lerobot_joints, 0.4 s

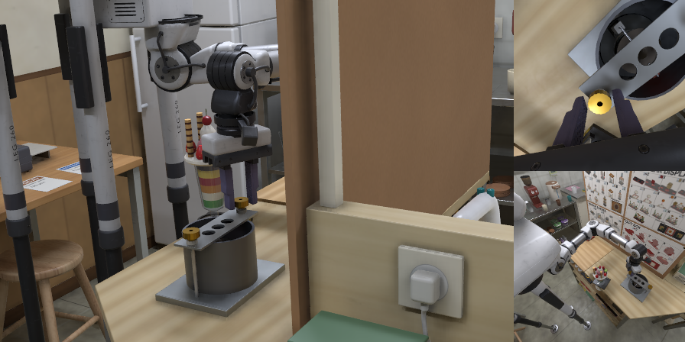R joints -4 94 85 108 85 94 113, 547 -366 129, 0 0 -100, -60 -80 0, 33. Torso joints 668. Base. Camera 1065 -1463 551, -39 87 -29, 92 39 -6
{"j1.pos": -3.9, "j2.pos": 93.7, "j3.pos": 84.7, "j4.pos": 107.8, "j5.pos": 84.9, "j6.pos": 94.1, "j7.pos": 112.7, "grip.pos": 30, "t1.pos": 667.5, "forward.pos": 0.0, "left.pos": 0.0, "turn_left.pos": 0.0}

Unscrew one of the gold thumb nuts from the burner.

{"j1.pos": -3.9, "j2.pos": 92.6, "j3.pos": 83.9, "j4.pos": 107.9, "j5.pos": 85.8, "j6.pos": 95.0, "j7.pos": 154.7, "grip.pos": 0, "t1.pos": 667.9, "forward.pos": -0.1, "left.pos": -0.1, "turn_left.pos": 0.0}
